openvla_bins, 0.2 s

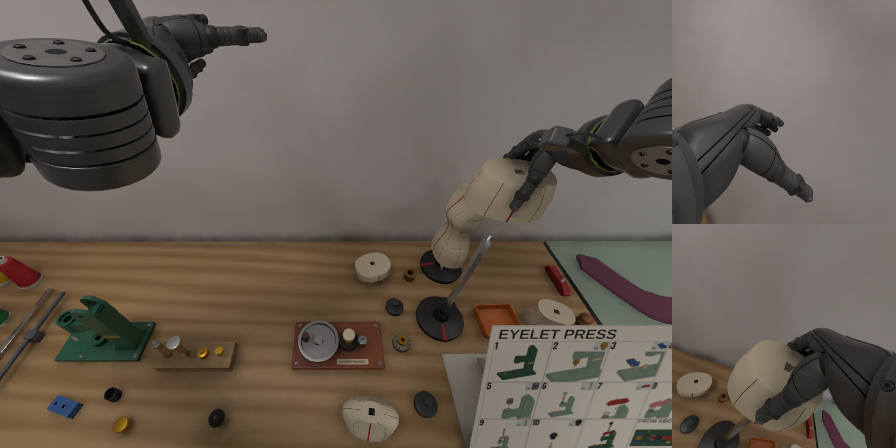R 275 -68 431, -17 54 83, 22 -80 56, 81, tips 13 -9 104, 17 86 105, 3 83 106, -10 82 103, -23 82 89. L -120 -212 301, 62 -55 56, 79 42 -45, 81, tips 13 10 103, 18 -89 104, 3 -89 105, -11 -90 102, -24 -88 86. Base. Camera 719, 0 -69 -73

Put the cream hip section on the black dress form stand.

129 128 128 128 128 128 208 128 128 128 128 128 128 128 128 128 128 128 128 128 128 128 130 128 128 128 128 128 255 128 128 128 128 128 128 128 128 128 128 128 128 128 128 128 128 128 128
